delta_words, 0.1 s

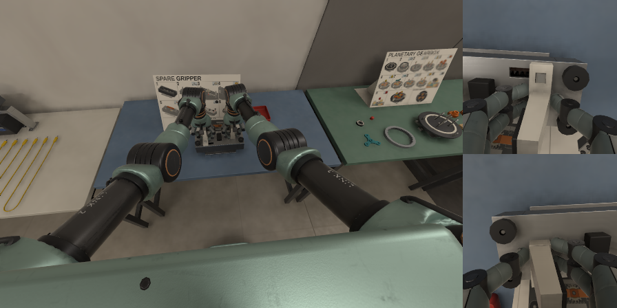R 7 638 528, -3 100 -1, -99 -3 -11, 23, tips 0 -20 145, 12 20 146, -12 20 146. L -128 638 513, 4 100 0, -99 4 -11, 22, tips 0 19 145, 12 -20 146, -12 -20 146. Base. Camera 1530, 0 84 54, 100 0 0

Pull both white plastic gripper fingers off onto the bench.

R right 0 close 19t500526488i500479493m500480493 L away 1 tipaway 0 close 19t500474488i500521492m500521492 B500500500
